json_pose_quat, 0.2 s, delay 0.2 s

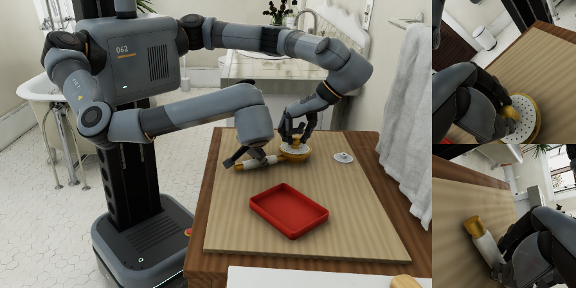R 549 86 34, 7 54 -84, -95 30 12, 14, tips 16 25 123, 24 56 125, 6 54 125, -14 43 56. L 589 182 75, 0 0 -100, 78 63 0, 17, tips 17 -31 123, 25 -65 124, 6 -64 125, -13 -40 65. Camera 1071 -497 490, -68 56 -47, 64 77 -1
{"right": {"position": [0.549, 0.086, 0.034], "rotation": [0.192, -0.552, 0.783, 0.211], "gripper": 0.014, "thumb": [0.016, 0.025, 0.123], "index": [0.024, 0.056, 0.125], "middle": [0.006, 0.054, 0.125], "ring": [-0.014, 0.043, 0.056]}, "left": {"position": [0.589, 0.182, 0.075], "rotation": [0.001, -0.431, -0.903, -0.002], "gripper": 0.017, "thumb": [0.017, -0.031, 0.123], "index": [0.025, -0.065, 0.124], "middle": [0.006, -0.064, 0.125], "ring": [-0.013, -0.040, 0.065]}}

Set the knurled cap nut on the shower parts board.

{"right": {"position": [0.549, 0.086, 0.033], "rotation": [0.191, -0.553, 0.783, 0.209], "gripper": 0.000, "thumb": [0.027, 0.080, 0.091], "index": [0.021, 0.020, 0.101], "middle": [0.006, 0.024, 0.102], "ring": [-0.013, 0.043, 0.056]}, "left": {"position": [0.588, 0.183, 0.076], "rotation": [-0.001, -0.092, -0.996, -0.001], "gripper": 0.001, "thumb": [0.019, -0.048, 0.117], "index": [0.024, -0.055, 0.121], "middle": [0.006, -0.053, 0.121], "ring": [-0.013, -0.040, 0.062]}}
